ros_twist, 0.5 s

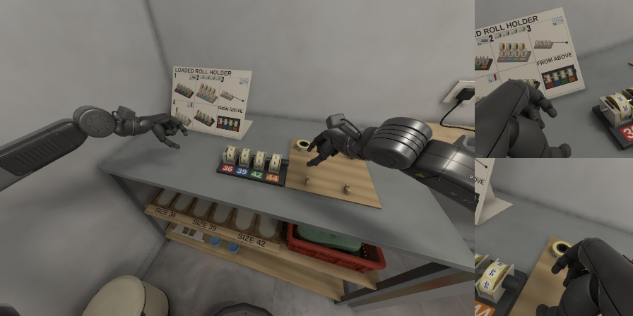R 578 -101 931, 13 43 -89, 99 -7 12, 30, tips 15 16 125, 15 78 126, 6 43 74, -10 41 64, -21 39 59. L 550 329 958, 20 -47 -86, -96 7 -26, 26, tips 15 -18 124, 15 -75 125, 7 -43 74, -10 -41 66, -21 -39 60. Base. Camera 164 23 1267, 71 20 -67, 23 -97 -4

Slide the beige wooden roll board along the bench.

right_twist: {linear: {x: -0.057, y: -0.199, z: -0.048}, angular: {x: -0.15, y: 0.07, z: -0.05}}
right_gripper: {position: 0.030}
right_thumb: {thumb_x: 0.000, thumb_y: 0.000, thumb_z: 0.000}
right_index: {index_x: 0.000, index_y: 0.000, index_z: 0.000}
right_middle: {middle_x: 0.000, middle_y: 0.000, middle_z: 0.000}
right_ring: {ring_x: 0.000, ring_y: -0.002, ring_z: 0.003}
right_little: {little_x: 0.000, little_y: 0.000, little_z: 0.002}
left_twist: {linear: {x: -0.001, y: -0.002, z: 0.001}, angular: {x: 0.00, y: 0.00, z: 0.00}}
left_gripper: {position: 0.025}
left_thumb: {thumb_x: 0.000, thumb_y: 0.000, thumb_z: 0.000}
left_index: {index_x: 0.000, index_y: 0.000, index_z: 0.000}
left_middle: {middle_x: 0.000, middle_y: 0.000, middle_z: 0.000}
left_ring: {ring_x: 0.000, ring_y: 0.000, ring_z: 0.000}
left_little: {little_x: 0.000, little_y: 0.000, little_z: 0.000}
cmd_vel: {linear: {x: 0.000, y: 0.000}, angular: {z: 0.000}}
